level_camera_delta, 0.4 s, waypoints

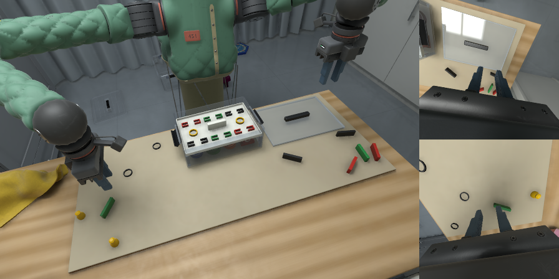R -306 490 318, 1 100 0, 28 0 -96, 30. L 321 404 580, 0 100 0, 96 0 27, 28. Camera 587, -6 74 67, 100 8 0

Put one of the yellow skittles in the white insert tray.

R411522440500500501500 L500500500
